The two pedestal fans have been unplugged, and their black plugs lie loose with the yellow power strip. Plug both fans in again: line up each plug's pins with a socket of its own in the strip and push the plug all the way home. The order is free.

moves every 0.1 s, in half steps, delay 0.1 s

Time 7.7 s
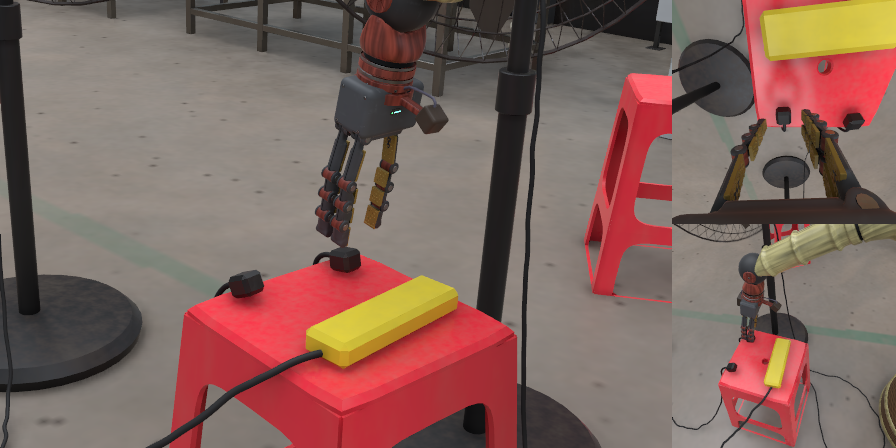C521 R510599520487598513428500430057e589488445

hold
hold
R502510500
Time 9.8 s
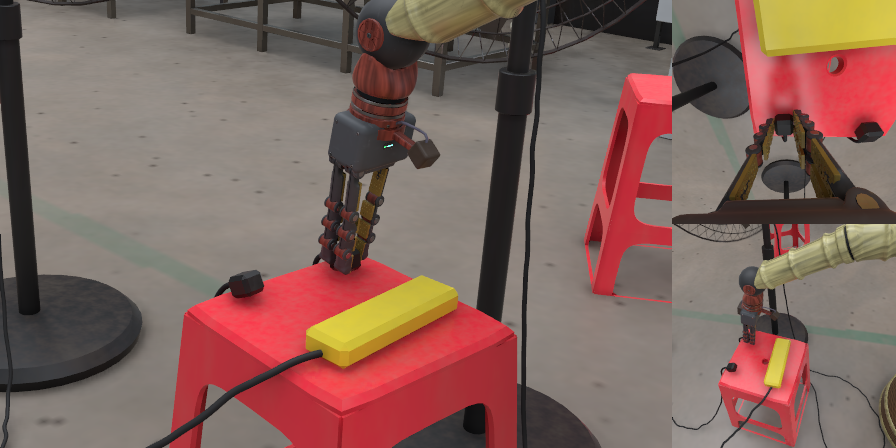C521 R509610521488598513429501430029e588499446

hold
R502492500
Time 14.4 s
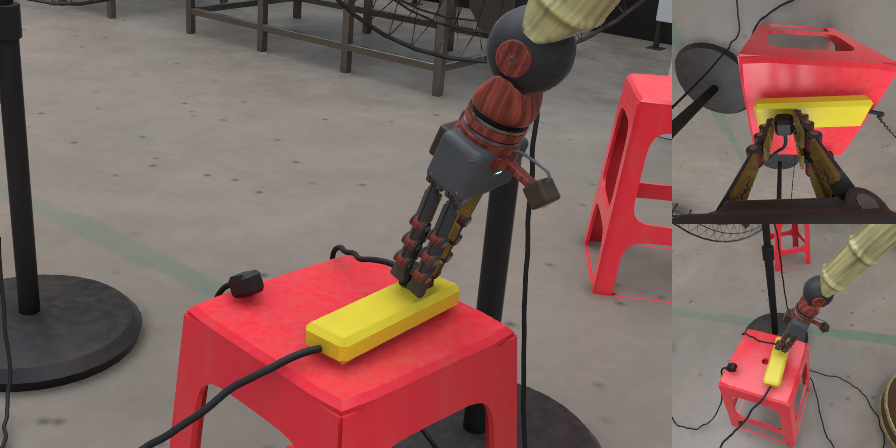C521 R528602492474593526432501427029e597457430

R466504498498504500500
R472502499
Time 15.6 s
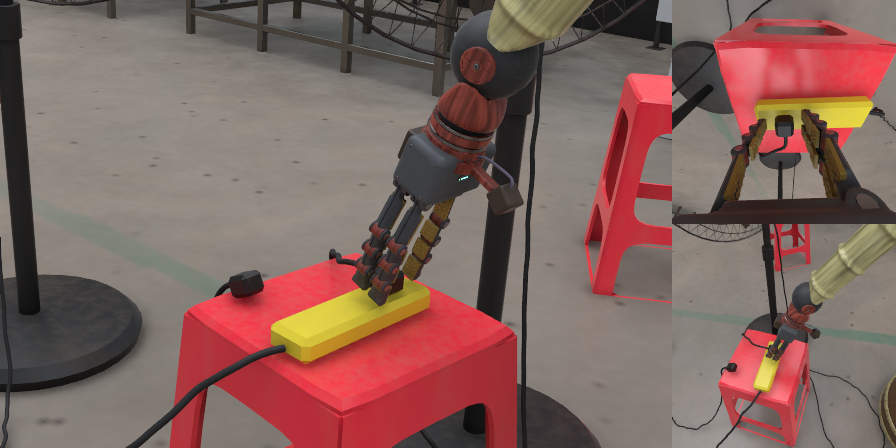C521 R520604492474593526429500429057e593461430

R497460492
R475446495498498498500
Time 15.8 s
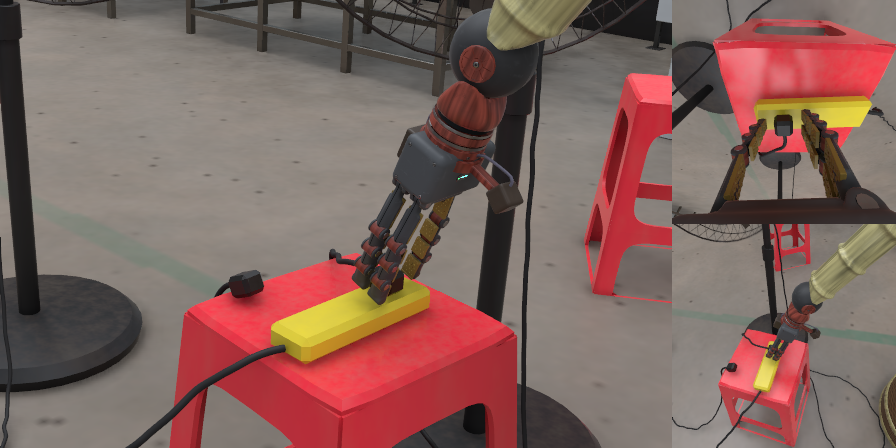C521 R520603492474593526429500429057e594460430

R450444499496496496500
R422454506495496494500
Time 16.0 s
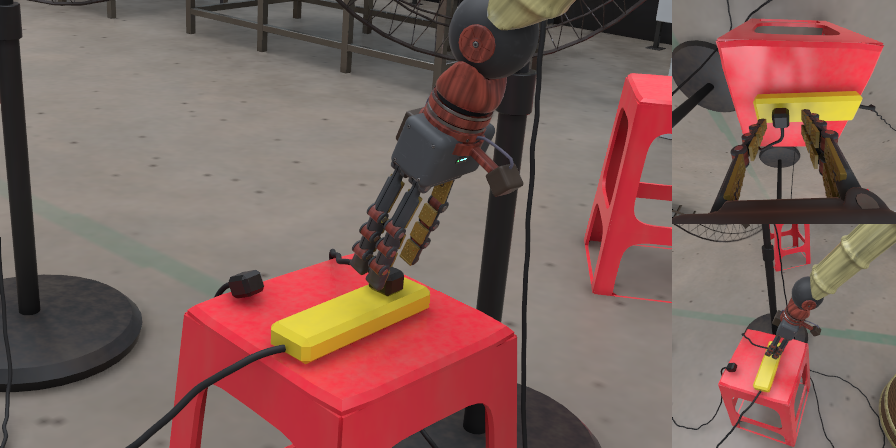C521 R518597491474593525430500429057e594457428

R405470512495496494500
R397486517496496496500
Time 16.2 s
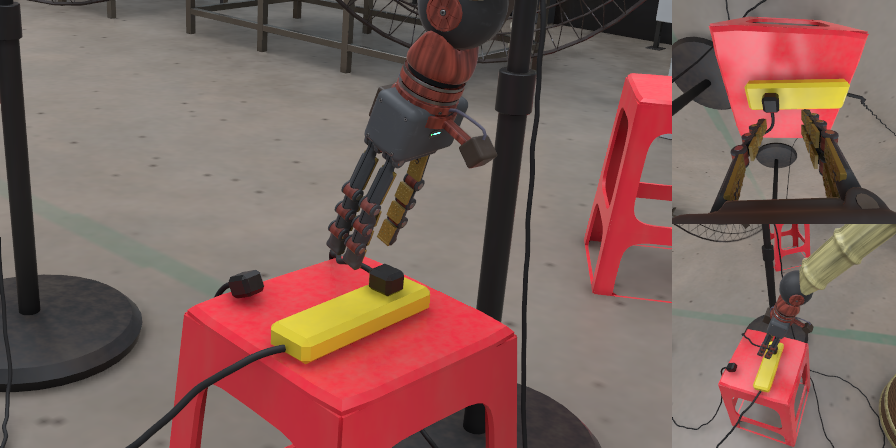C521 R513593492476594524430500428057e590458428

R400500521496496496500
R414510519496496498500
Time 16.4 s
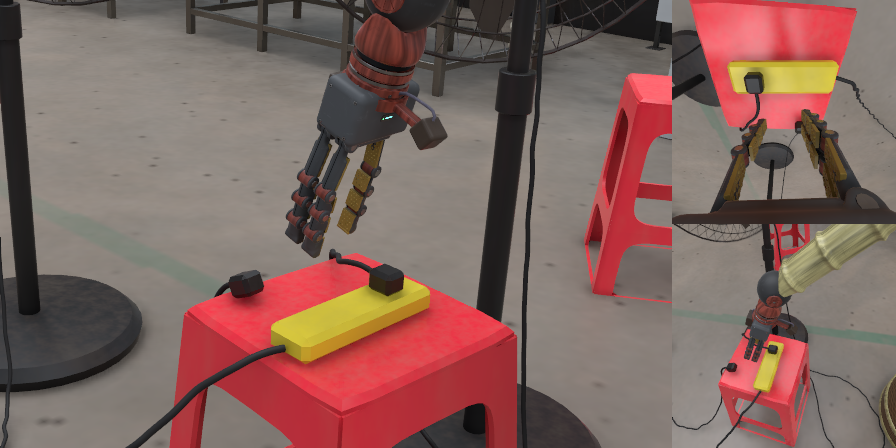C521 R499591494478595521432500427057e585465429

R431518517498496498500
R457522513498496500500
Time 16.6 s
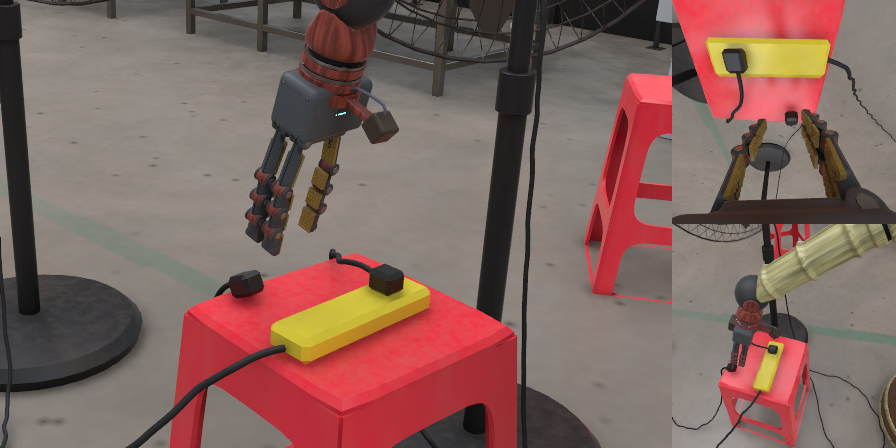C521 R489592496480596519433500426057e580476430

R479520506
R494508503500498502500
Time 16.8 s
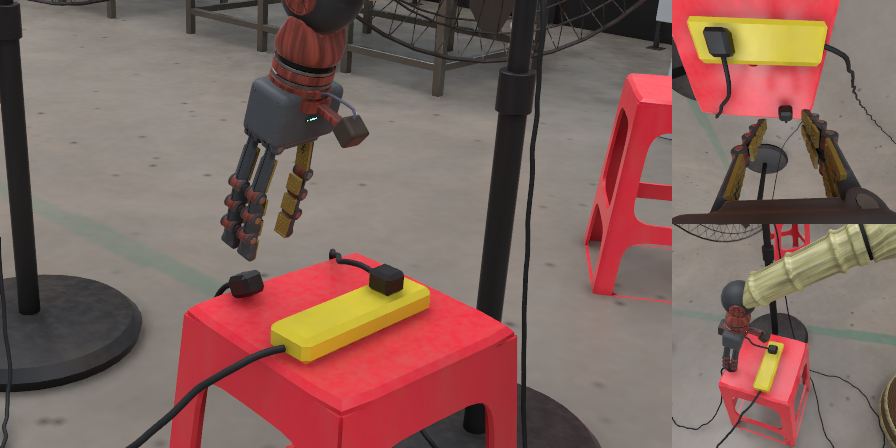C521 R483595497481597517434500425057e577486431

R500498500
hold
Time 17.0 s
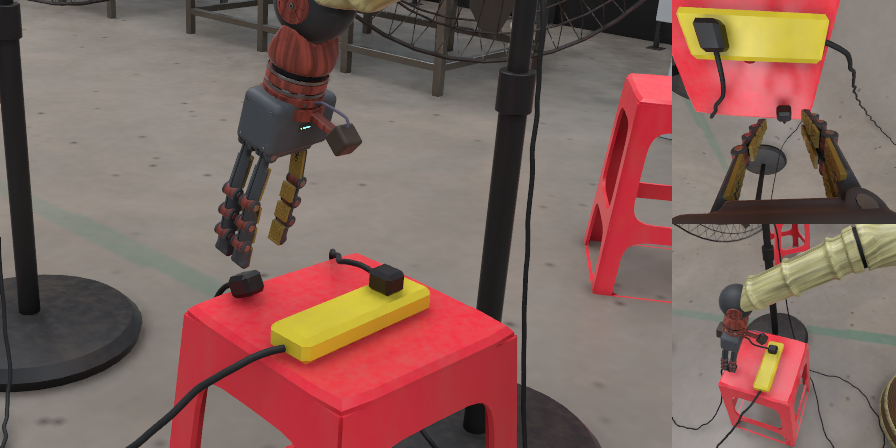C521 R482597498480597517434500425057e577489431

hold
hold
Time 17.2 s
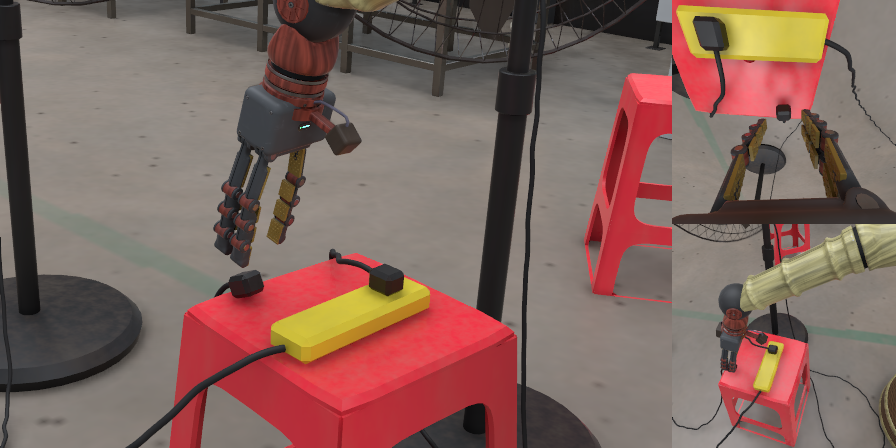C521 R482597498480596517435500424057e577489431

hold
R500514502
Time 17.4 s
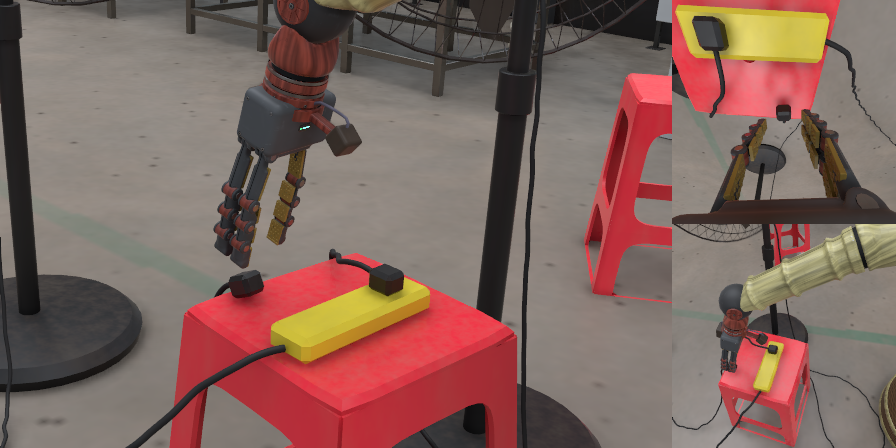C521 R482597498480596517435500424057e577489431

R495532507
R493546509
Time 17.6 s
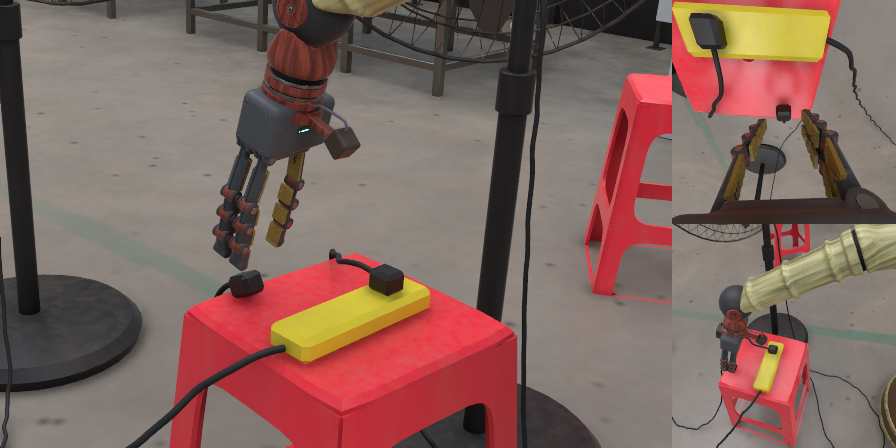C521 R481599498480596517435500424057e577491432

R491544509502502500500
R496532504
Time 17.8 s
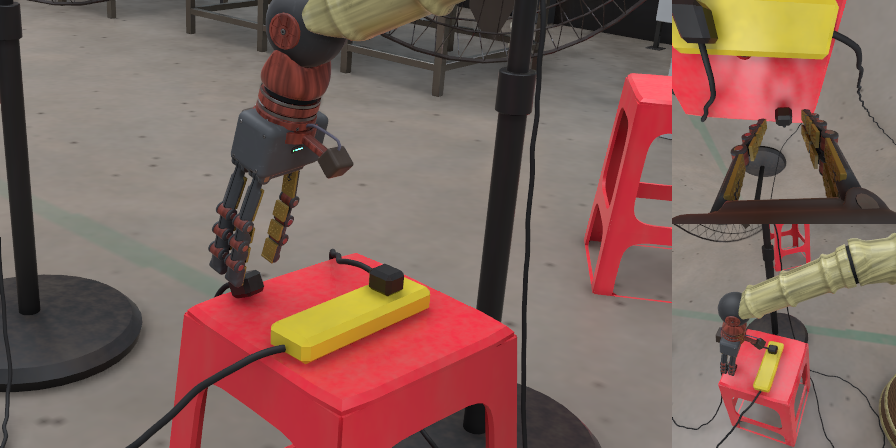C521 R480605500480597517434500425057e576499432

R502516502
hold
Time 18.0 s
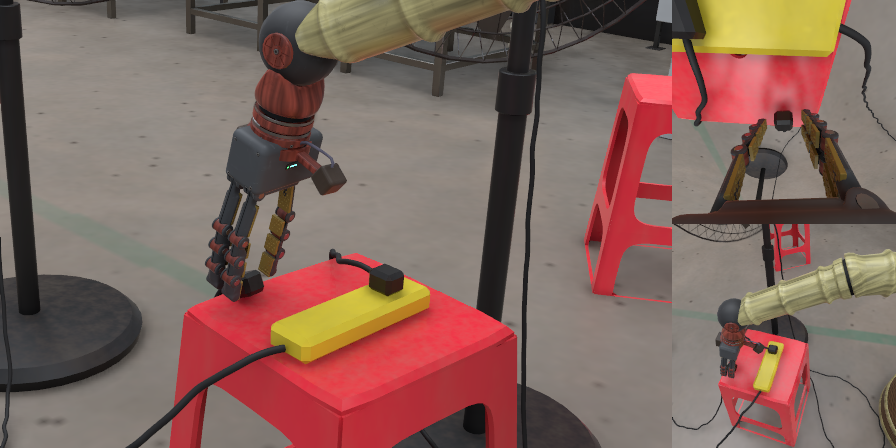C521 R479609500481597518434501425057e576507432

hold
hold
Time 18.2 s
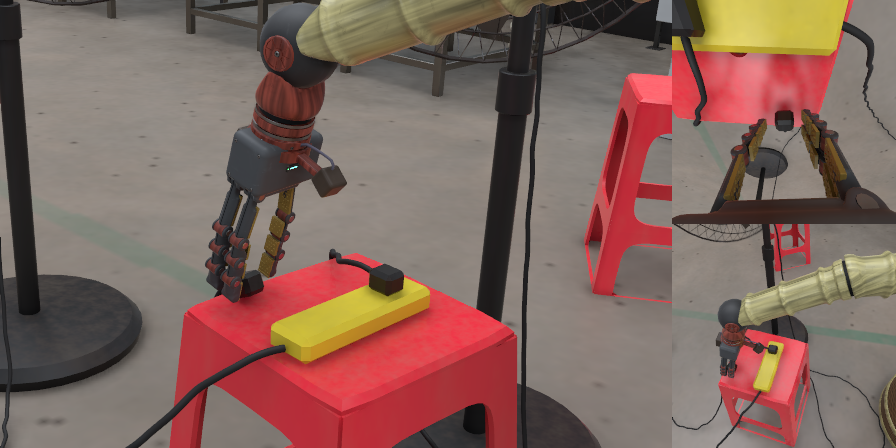C521 R479609500481596518434501425057e576508432

R506496495500500500460
R504496498500500500460
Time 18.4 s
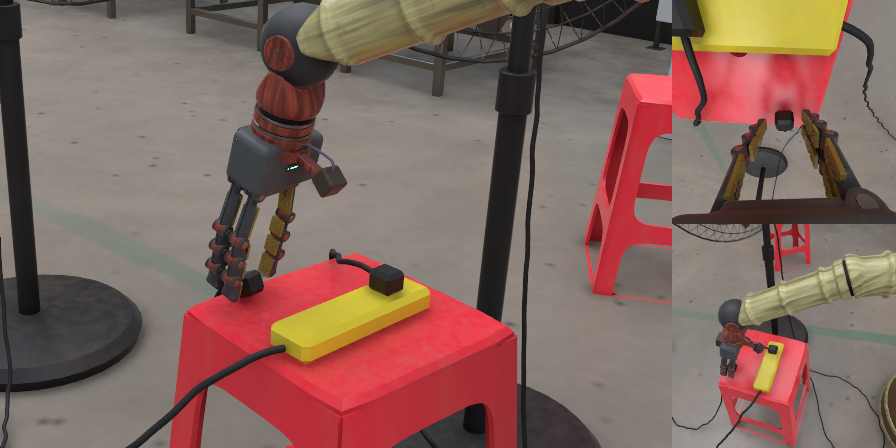C521 R479609500481596518434501425057e576508432

R504494498500500500460
hold
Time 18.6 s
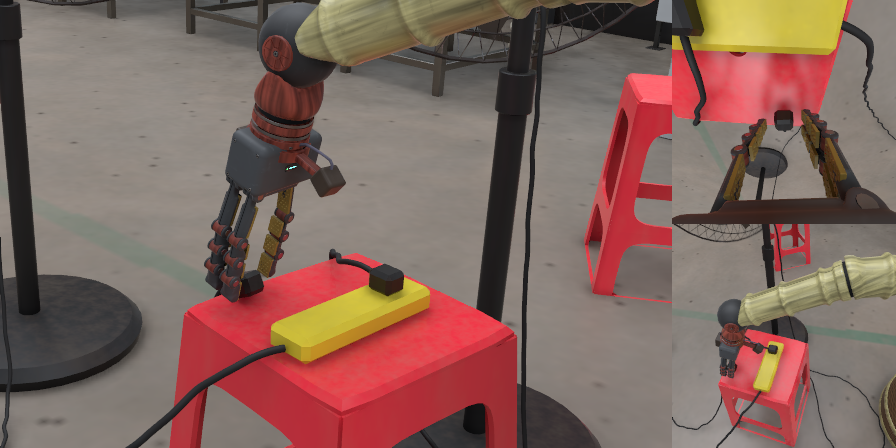C521 R479609501481596518434501425056e576509432

R508494495500500502460
R508494497500500502460
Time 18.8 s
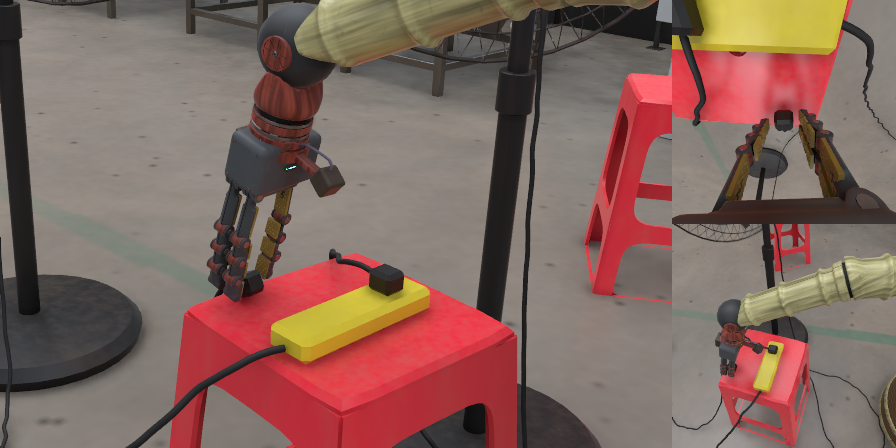C521 R479609500481597518434501425048e576509432

R506494497500500500460
R506496497
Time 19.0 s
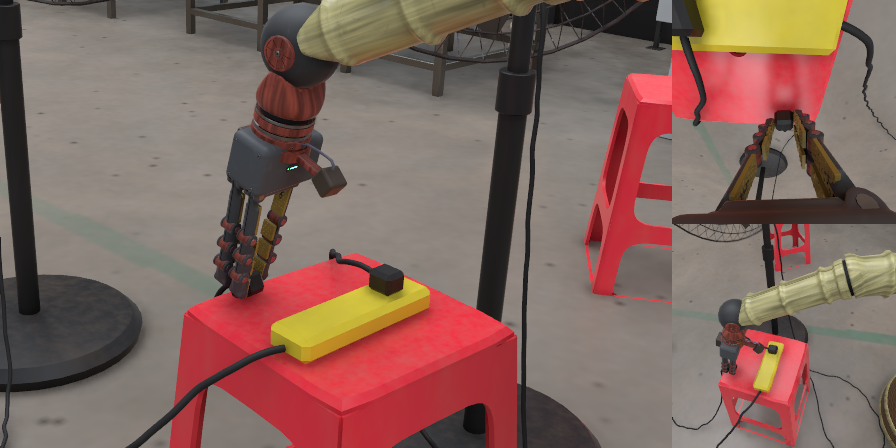C521 R479609500480596518434500425030e576508432

hold
hold
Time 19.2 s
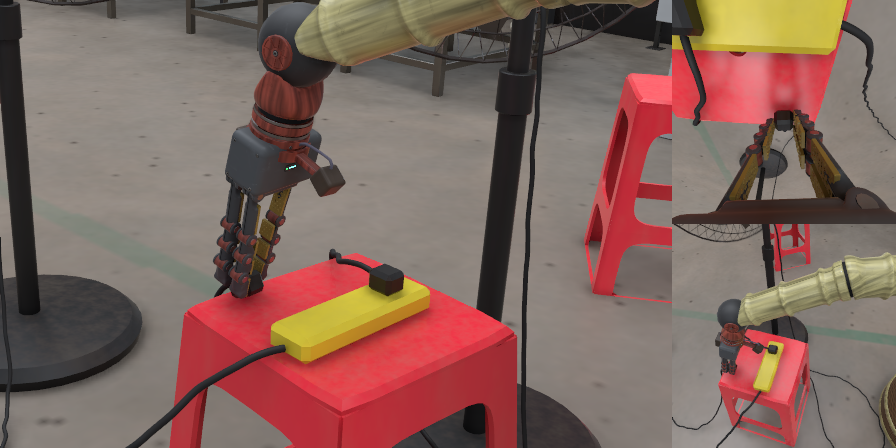C521 R479609500481596518434501425029e576509432

hold
hold
